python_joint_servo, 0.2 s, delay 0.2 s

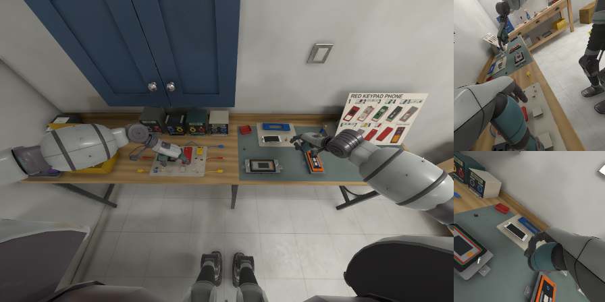R joints 18 65 -31 114 40 -50 32, 560 -371 97, -1 0 -100, 98 18 -1, 0, tips 44 96 117, 40 136 149, 7 50 80. L joints 58 67 -80 105 99 -46 -59, 494 285 57, -3 3 -100, -14 99 4, 68, tips 22 3 153, 21 -118 155, 8 -55 92. Torso joints 560. Base. Head 2 56. Camera 108 3 759, 56 2 -83, 3 -100 0
right.servo_j([0.323, 1.136, -0.548, 1.989, 0.706, -0.879, 0.566])
right.gripper.move(0.000)
right.move_thumb(0.044, 0.096, 0.117)
right.move_index(0.040, 0.136, 0.149)
right.move_middle(0.007, 0.050, 0.080)
left.servo_j([1.010, 1.164, -1.396, 1.831, 1.737, -0.796, -1.030])
left.gripper.move(0.068)
left.move_thumb(0.022, 0.003, 0.153)
left.move_index(0.021, -0.118, 0.155)
left.move_middle(0.008, -0.055, 0.092)
torso.move(0.560)
base.move(0.000, 0.000, 0.000)
head.move(0.034, 0.977)

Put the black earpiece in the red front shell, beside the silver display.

right.servo_j([0.320, 1.138, -0.547, 1.991, 0.705, -0.878, 0.568])
left.servo_j([1.139, 1.005, -1.441, 1.718, 1.629, -1.000, -0.801])
left.gripper.move(0.057)
left.move_thumb(0.021, -0.006, 0.153)
left.move_index(0.021, -0.108, 0.155)
left.move_middle(0.008, -0.055, 0.093)
head.move(0.032, 0.977)
